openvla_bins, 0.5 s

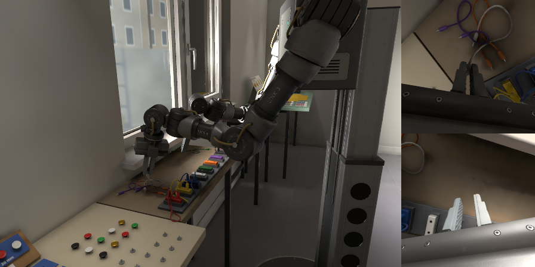R -71 64 1206, -29 90 34, -8 -37 92, 22. L -190 135 992, -21 92 33, 93 9 36, 8. Base. Camera 1235, -2 -96 -27

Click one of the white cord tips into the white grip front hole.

128 128 128 128 128 128 51 135 69 120 168 79 155 0 128 128 128
